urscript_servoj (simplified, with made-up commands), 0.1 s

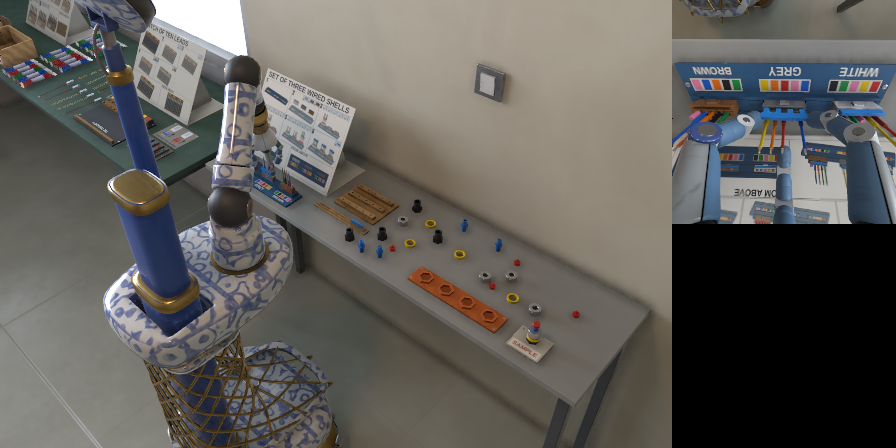R joints -33 38 13 102 -23 38 0, 437 314 847, 12 -2 -99, 50 87 4, 50, tips 0 -36 147, 31 19 147, -24 14 145. Torso joints 516. Base. Camera -623 -1099 2099, 52 55 -66, 70 -72 -4
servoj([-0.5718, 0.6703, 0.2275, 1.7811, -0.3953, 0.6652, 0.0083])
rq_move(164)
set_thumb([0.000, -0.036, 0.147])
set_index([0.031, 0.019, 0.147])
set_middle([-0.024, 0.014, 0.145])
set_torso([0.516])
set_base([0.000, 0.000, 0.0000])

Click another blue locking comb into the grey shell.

servoj([-0.5720, 0.6702, 0.2245, 1.7893, -0.4032, 0.6468, 0.0065])
rq_move(191)
set_thumb([0.000, -0.029, 0.146])
set_index([0.025, 0.011, 0.145])
set_base([0.000, 0.000, -0.0001])
